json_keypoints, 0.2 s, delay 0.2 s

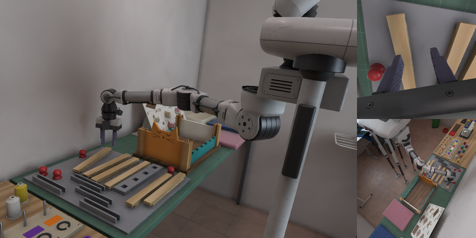R 912 -61 843, -1 1 -100, -93 -36 0, 44. Base. Camera 100 805 1318, 44 -85 -27, -87 -48 10
{"arm": {"points": [912.8, -61.8, 962.8, 941.9, -49.5, 842.7, 882.3, -72.6, 842.9]}, "base": [0.0, 0.0, 0.000]}

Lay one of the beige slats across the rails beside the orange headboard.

{"arm": {"points": [942.8, -69.2, 939.6, 974.2, -61.6, 819.7, 912.3, -77.5, 819.5]}}
